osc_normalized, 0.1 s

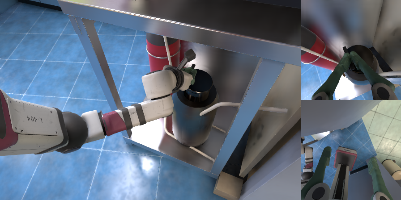R 543 24 902, 0 0 -100, 0 -100 0, 100. L 509 471 556, 71 44 -55, 53 -85 0, 0. Camera 264 43 1085, 13 57 -81, 94 -33 -9

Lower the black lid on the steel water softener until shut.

[0.000, 0.000, 0.000, 0.000, 0.000, 0.000, -1.00, -0.013, 0.011, -0.023, -0.002, -0.003, 0.007, 0.98]
